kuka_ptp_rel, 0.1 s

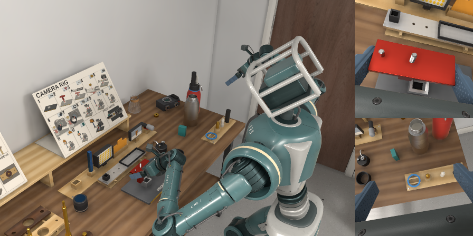R joints -29 83 65 128 -94 89 31, 390 -399 354, 64 0 -77, 0 -100 1, 110. L joints 40 40 -59 119 9 -80 -115, 521 154 111, 78 1 -62, 1 -100 0, 102. Torso joints 336. Base. Camera -196 1114 1120, 43 -73 -53, -85 -53 5

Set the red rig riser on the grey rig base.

L: PTP_REL {A1 -0.01, A2 -0.61, A3 -0.31, A4 0.10, A5 -0.48, A6 -0.59, A7 0.21}
L: GRIP(84.0)
